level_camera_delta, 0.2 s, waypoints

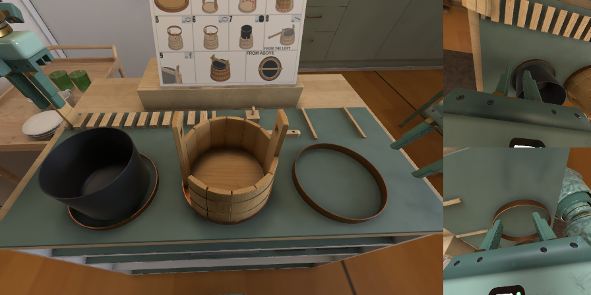R 385 309 218, -33 94 -1, 4 0 -100, 60. L -351 236 308, 6 100 -3, 100 -6 -2, 24. Base. Camera 412, 0 78 62, 100 0 0

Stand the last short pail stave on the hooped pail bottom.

R500500500 L466489555501495502500 B500500500
